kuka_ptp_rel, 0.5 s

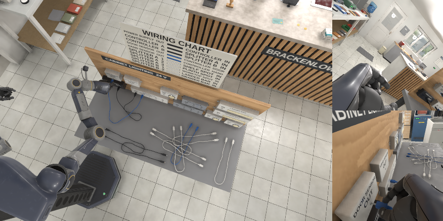R joints -5 61 -39 59 -17 -104 129, 681 -133 214, 63 -3 -78, -4 -100 0, 1, tips 17 35 124, 17 57 125, 7 45 62, -11 43 56, -22 42 51. L joints 91 30 -33 71 100 -94 1, 398 448 179, 34 -93 -14, -94 -34 0, 18, tips 15 -24 124, 15 -70 126, 6 -43 75, -10 -40 66, -22 -39 59. Torso joints 668. Base. Camera 258 -663 1402, 29 10 -95, 34 -94 0

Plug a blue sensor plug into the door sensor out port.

R: PTP_REL {A1 -0.83, A2 1.25, A3 0.42, A4 -2.92, A5 0.20, A6 1.16, A7 0.38}
R: GRIP(0.0)
L: PTP_REL {A1 -0.10, A2 0.06, A3 -0.02, A4 -0.12, A5 -0.01, A6 0.09, A7 -0.04}
L: GRIP(18.0)
